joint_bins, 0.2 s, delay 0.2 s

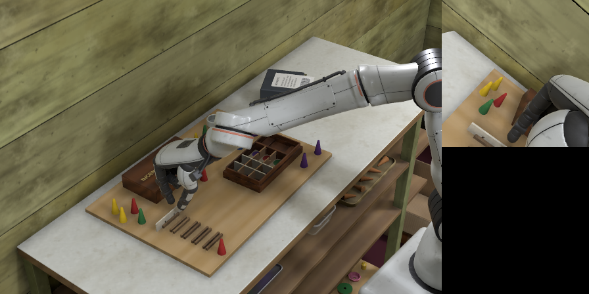R joints -39 10 103 -48 42 45, 591 354 63, 8 0 -100, 99 13 7, 0, tips 22 51 177, 22 82 179, 9 62 106, -14 57 93, -30 55 85. Torso joints 304. Camera -393 1241 1182, 55 -59 -59, -74 -68 -2

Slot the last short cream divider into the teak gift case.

126 131 123 126 135 130 0 128 128 128 128 128 128 128 128 128 128 128 128 128 128 128 128
